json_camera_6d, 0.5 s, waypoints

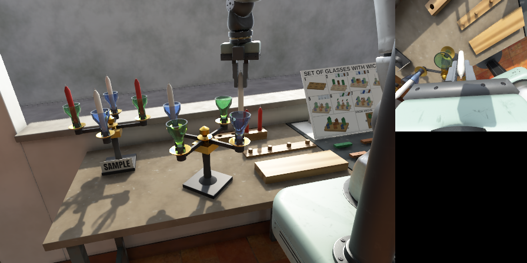R 134 -150 779, 7 91 40, 94 7 -32, 17. Base. Camera 488, -7 -91 -40
{"arm": {"position": [0.134, -0.150, 0.779], "rotation": [0.321, -0.403, 0.857, 0.944, 0.066, -0.323], "gripper": 0.017}, "base": [0.000, 0.000, 0.000]}

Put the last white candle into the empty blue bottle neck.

{"arm": {"position": [0.102, -0.165, 0.616], "rotation": [0.330, -0.395, 0.857, 0.941, 0.068, -0.331], "gripper": 0.013}, "base": [0.000, 0.000, 0.000]}
